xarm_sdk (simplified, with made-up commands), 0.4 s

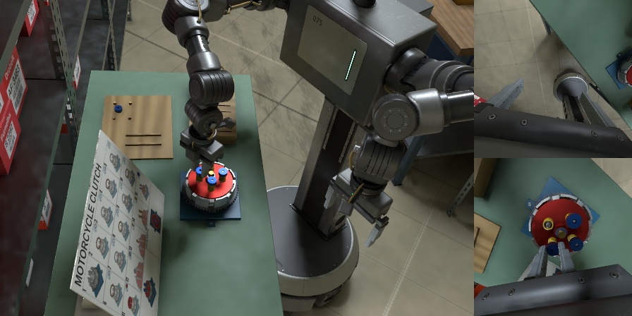R 536 -20 120, 0 0 -100, -22 98 0, 22. L 448 390 293, 0 0 -100, 0 -100 0, 110. Camera 1080 665 1151, -47 -48 -74, -78 62 9
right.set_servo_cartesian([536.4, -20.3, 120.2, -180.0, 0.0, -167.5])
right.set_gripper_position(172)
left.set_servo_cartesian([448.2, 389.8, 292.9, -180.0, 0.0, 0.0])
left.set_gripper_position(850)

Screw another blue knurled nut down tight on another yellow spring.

right.set_servo_cartesian([536.6, -20.0, 122.0, -180.0, -0.1, -169.1])
right.set_gripper_position(86)
left.set_servo_cartesian([447.5, 390.1, 293.1, -180.0, 0.0, 0.1])
